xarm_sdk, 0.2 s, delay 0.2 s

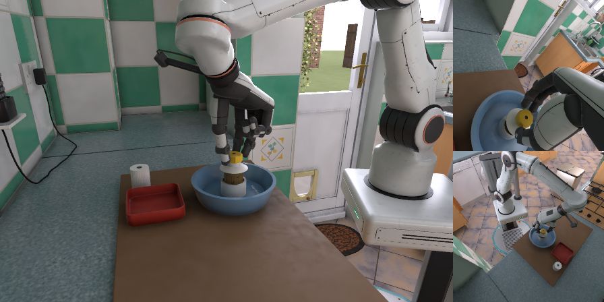R 498 182 129, 2 0 -100, -43 -90 -1, 43, tips 21 34 177, 34 98 178, 9 99 178, -14 57 94, -30 55 85. Base. Camera 417 819 375, 14 -92 -36, -99 -15 0
arm.set_servo_cartesian([498.2, 181.9, 129.1, -179.7, -0.9, -25.6])
arm.set_gripper_position(268)
arm.move_thumb(20.9, 34.3, 176.6)
arm.move_index(34.2, 98.1, 177.8)
arm.move_middle(9.3, 98.9, 177.8)
arm.move_ring(-14.3, 57.2, 93.7)
arm.move_little(-30.0, 55.1, 84.7)
base.move(0.0, 0.0, 0.0)

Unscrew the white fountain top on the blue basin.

arm.set_servo_cartesian([498.2, 181.2, 127.4, -180.0, -0.2, -70.7])
arm.set_gripper_position(218)
arm.move_thumb(20.9, 38.8, 176.6)
arm.move_index(33.2, 92.6, 177.8)
arm.move_middle(9.3, 92.9, 177.8)
arm.move_ring(-14.4, 57.4, 93.3)
arm.move_little(-29.7, 55.7, 84.3)
base.move(0.0, -0.1, 0.0)
